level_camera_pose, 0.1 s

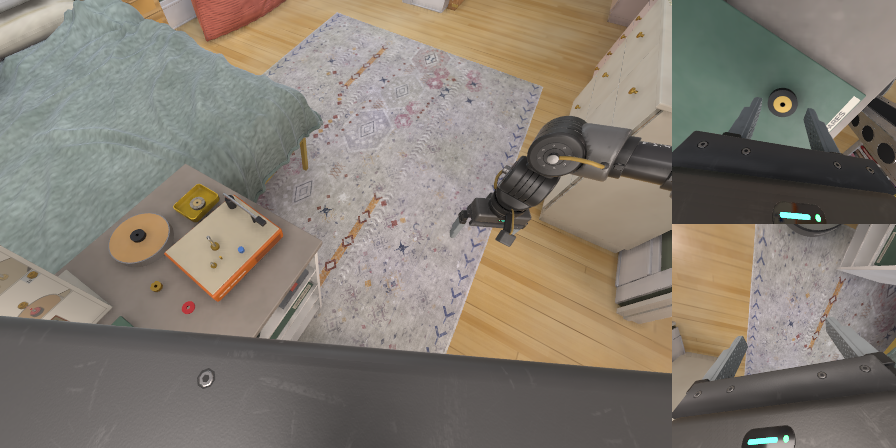R 364 618 337, 1 100 1, -100 1 8, 110. L -405 711 7, 0 100 0, 96 0 -29, 60. Base. Camera 753, 2 86 51, 100 -2 0
R591654334501600501400501508110 L399678252500600500596500471060 B500500500

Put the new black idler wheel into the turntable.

L399680252
